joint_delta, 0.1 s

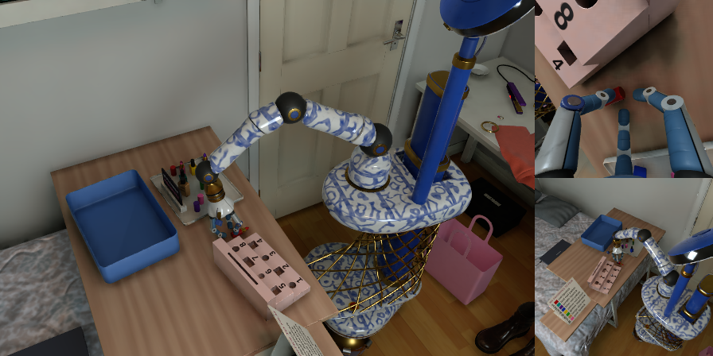R joints 8 55 10 76 3 62 41, 574 28 25, -20 19 -96, 69 -67 -28, 30, tips 0 -23 147, 20 12 147, -20 12 147. Torso joints 524. Base. Camera 796 1110 1326, -22 -69 -69, -95 30 2

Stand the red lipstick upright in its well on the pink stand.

R499501498503497493501497t500504499i500500499m500501500 B500500500
